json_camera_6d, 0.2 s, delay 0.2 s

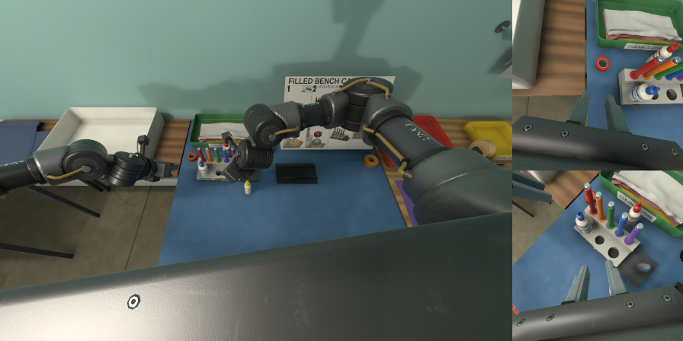R -89 1 653, -41 19 89, 58 -70 42, 28. L -317 -16 704, 13 -6 99, 98 18 -12, 28. Camera 702, 0 -51 -86
{"right": {"position": [-0.089, 0.001, 0.653], "rotation": [-0.706, -0.686, -0.175, 0.577, -0.701, 0.418], "gripper": 0.028}, "left": {"position": [-0.317, -0.016, 0.704], "rotation": [0.173, -0.981, -0.083, 0.976, 0.182, -0.118], "gripper": 0.028}}

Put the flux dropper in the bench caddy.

{"right": {"position": [-0.028, 0.027, 0.653], "rotation": [-0.709, -0.685, -0.168, 0.577, -0.701, 0.420], "gripper": 0.028}, "left": {"position": [-0.317, -0.016, 0.704], "rotation": [0.173, -0.981, -0.083, 0.976, 0.182, -0.117], "gripper": 0.028}}
